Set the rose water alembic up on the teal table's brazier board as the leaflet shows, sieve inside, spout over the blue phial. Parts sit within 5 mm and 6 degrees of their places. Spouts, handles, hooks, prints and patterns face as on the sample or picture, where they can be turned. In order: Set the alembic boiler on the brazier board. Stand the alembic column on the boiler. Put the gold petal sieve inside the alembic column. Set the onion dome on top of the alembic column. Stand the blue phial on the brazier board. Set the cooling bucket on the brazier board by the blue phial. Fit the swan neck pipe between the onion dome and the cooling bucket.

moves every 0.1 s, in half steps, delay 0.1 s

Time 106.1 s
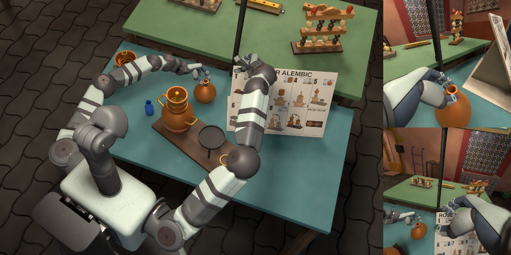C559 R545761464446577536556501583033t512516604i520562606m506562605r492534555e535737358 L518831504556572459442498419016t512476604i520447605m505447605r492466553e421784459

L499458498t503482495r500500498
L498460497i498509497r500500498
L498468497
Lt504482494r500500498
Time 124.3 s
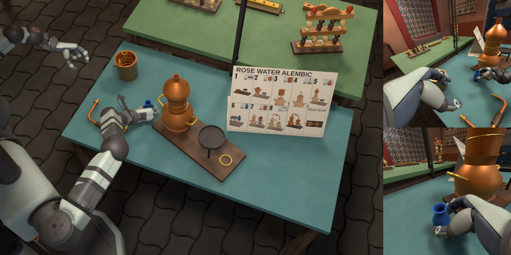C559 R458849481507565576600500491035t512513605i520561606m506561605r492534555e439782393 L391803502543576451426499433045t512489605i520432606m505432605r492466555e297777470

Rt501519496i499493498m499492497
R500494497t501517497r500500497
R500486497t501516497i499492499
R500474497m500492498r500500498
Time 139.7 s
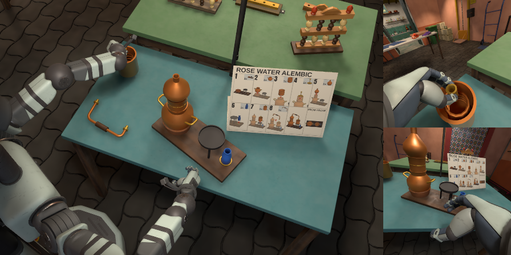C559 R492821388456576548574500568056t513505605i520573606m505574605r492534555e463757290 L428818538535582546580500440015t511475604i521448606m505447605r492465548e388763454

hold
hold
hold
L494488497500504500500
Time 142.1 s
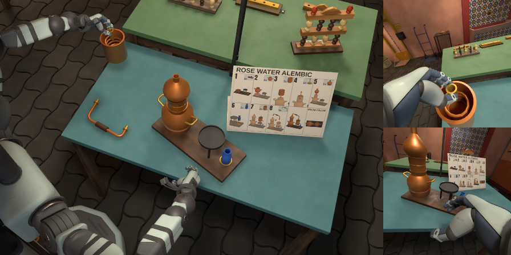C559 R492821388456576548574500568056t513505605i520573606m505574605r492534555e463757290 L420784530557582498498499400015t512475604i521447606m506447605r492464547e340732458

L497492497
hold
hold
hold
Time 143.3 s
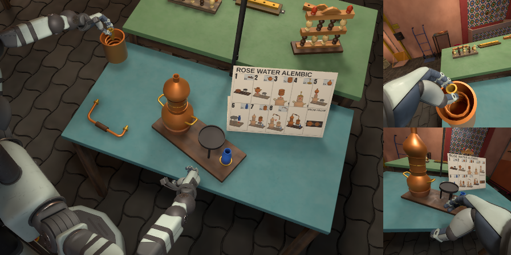C559 R492821388456576548574500568056t513505605i520573606m505574605r492534555e463757290 L421783530557582497497499400016t514475605i520447606m505447605r492464547e340731458

B515492491
B525487485
B534483479
B541478475
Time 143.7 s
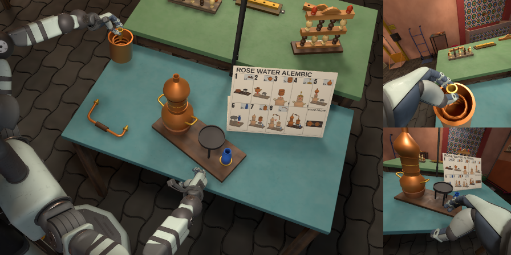C559 R501821386458576549576500565056t513505605i520573606m505574605r492534555e468757290 L434783530557582495494499400016t514476605i520447606m505447605r492464547e349732460

B547475471
Lt502479492 B550473469
B551472468
B550473469
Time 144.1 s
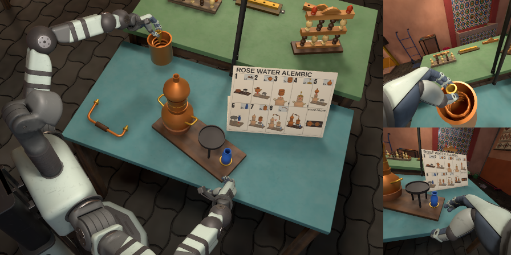C559 R527821378462576553582500558056t513505605i520573606m505574605r492534555e484757285 L474783527556582490485499401016t513475605i520447606m505447605r492464547e381732465

B548474470
B544477473
B537480477
B529485482
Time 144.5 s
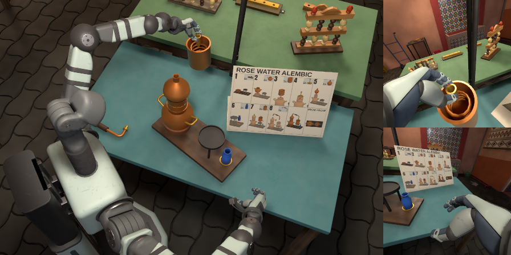C559 R552822367467576556586500550056t513505605i520573606m505574605r492534555e501757278 L512783521555582485476499403015t512475604i520447606m505447605r492464547e414731467

B520489487
B510495493
hold
hold
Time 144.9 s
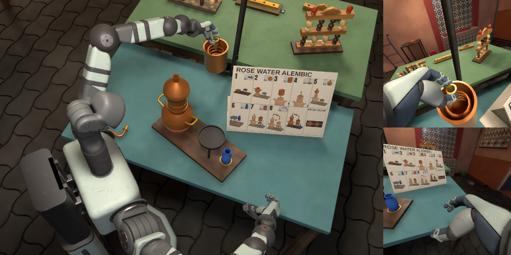C559 R560822362469576557588500548056t513505605i520573606m505574605r492534555e508757275 L526783517554582484473499404016t512475604i520447606m505447605r492464547e429731467

hold
hold
hold
hold
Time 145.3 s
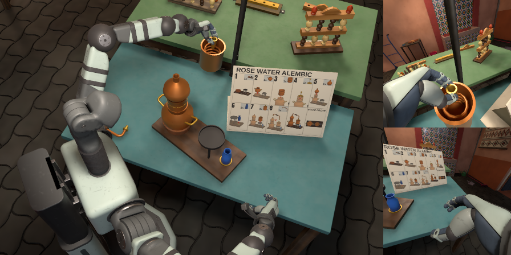C559 R559821363469576557588500548056t513505605i520573606m505574605r492534555e508757275 L524783518554582484473499404016t512475604i520447606m505447605r492464547e429731467

hold
hold
hold
L497494498
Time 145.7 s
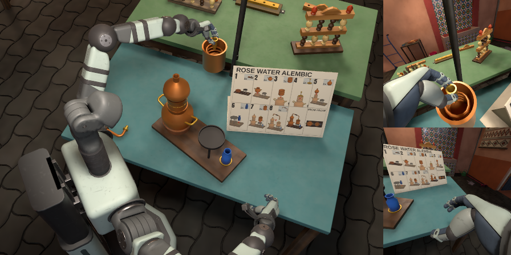C559 R560821363469576557588500548056t513505605i520573606m505574605r492534555e508757275 L525783517554582484473499404016t512475604i520447606m505447605r492464547e429731467

L495488492500504500500
L495478485500508500500
L493468477500512500500
L490460470500516500500
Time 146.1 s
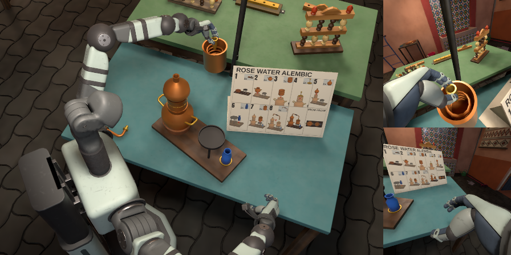C559 R560821363469576557588500548056t513505605i520573606m505574605r492534555e508757275 L525781515553582481469499405016t512475604i520447606m505447605r492464547e428731467

L489454465501522498500
L492448460500526500500
L492444455500530500500
L493444454500534500500
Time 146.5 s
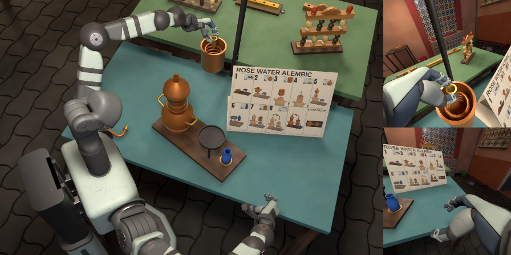C559 R560821363469576557588500548056t513505605i520573606m505574605r492534555e508757275 L523771507549583472453499412016t512475604i520447606m505447605r492464547e423728465

L492448455500536500500
L492450455500536500500
L493452454500536500500
L497458451500536500500
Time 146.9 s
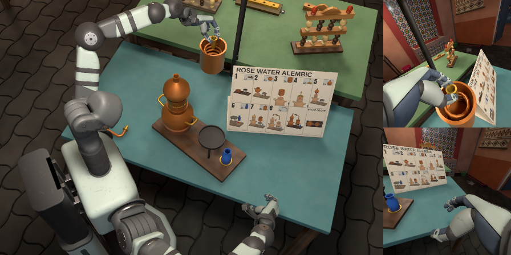C559 R560821363469576557588500548056t513505605i520573606m505574605r492534555e508757275 L522761497540583460431499428016t512475604i520447606m505447605r492464547e420727464

L499466448498536499500
L502474447498534499500
L502486447500534500500
L501496444500536500500
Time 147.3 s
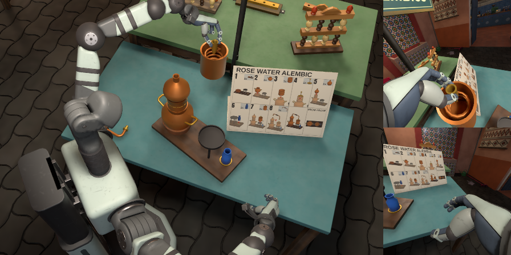C559 R560821363469576557588500548056t513505605i520573606m505574605r492534555e508757275 L522755485528582451414499449016t512475604i520447606m505447605r492464547e421727465

L502506447500536500500
L503514450501536498500
L503522450498534499500
L502526452498534499500
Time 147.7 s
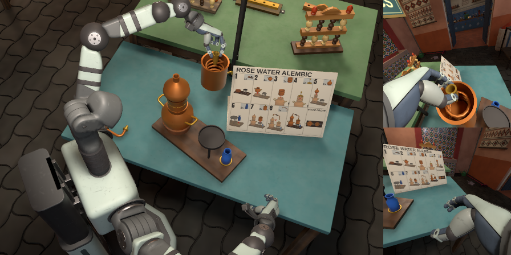C559 R560821363469576557588500548056t513505605i520573606m505574605r492534555e508757275 L523758473513583446403499475016t512475604i520447606m505447605r492464547e423729466

L502530454500536500500
L501532456500536500500
L501534456500536500500
L501534453500536500500
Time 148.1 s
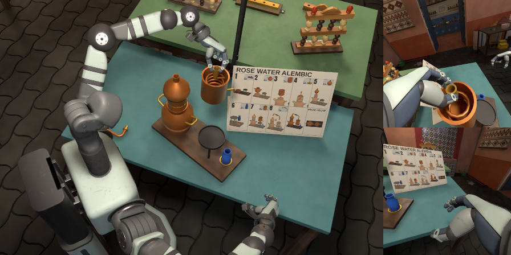C559 R560821363469576557588500548056t513505605i520573606m505574605r492534555e508757275 L524765463498583444400499502016t512475604i520447606m505447605r492464547e428733469

L499536452500534500500
L499538452500534500500
L500542451500536500500
L498544450500536500500
